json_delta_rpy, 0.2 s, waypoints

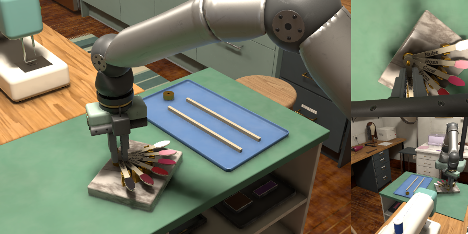R 623 202 862, 0 0 -100, -33 -94 0, 10. Camera -51 598 1451, 66 -53 -54, -62 -78 1

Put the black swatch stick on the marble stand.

{"arm": {"position": {"x": 0.2, "y": 0.0, "z": 0.4}, "grip": 0.16}}
